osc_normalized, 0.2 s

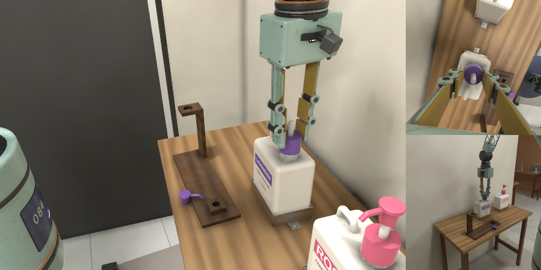R 700 -68 226, 0 0 -100, -99 -15 0, 44. Camera 408 -598 578, 16 84 -51, 97 -23 -7

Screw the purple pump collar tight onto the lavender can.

[0.003, 0.000, -0.001, -0.001, -0.002, -0.505, 0.61]
